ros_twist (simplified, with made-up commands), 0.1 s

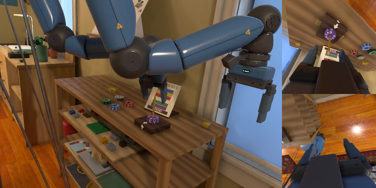R 452 -451 207, 0 0 -100, 0 -100 0, 94. L 467 -103 130, 37 15 -92, -38 92 0, 72. Base. Camera -98 -678 399, 62 72 -31, 77 -63 8

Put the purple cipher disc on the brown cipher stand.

right_twist: {linear: {x: 0.000, y: 0.000, z: 0.000}, angular: {x: 0.00, y: 0.00, z: 0.00}}
right_gripper: {position: 0.094}
left_twist: {linear: {x: -0.006, y: -0.009, z: -0.146}, angular: {x: 0.00, y: 0.00, z: 0.00}}
left_gripper: {position: 0.072}
cmd_vel: {linear: {x: 0.000, y: 0.000}, angular: {z: 0.00}}
